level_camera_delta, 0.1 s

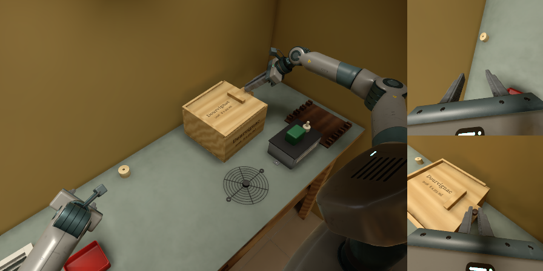R 182 814 1041, -68 71 18, 26 0 97, 16. L -396 805 477, -31 71 64, 75 60 -29, 63. Base. Camera 989, -1 73 68, 100 2 0

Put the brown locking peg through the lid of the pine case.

R500502501500500500484 L500500500500500500500 B500500500
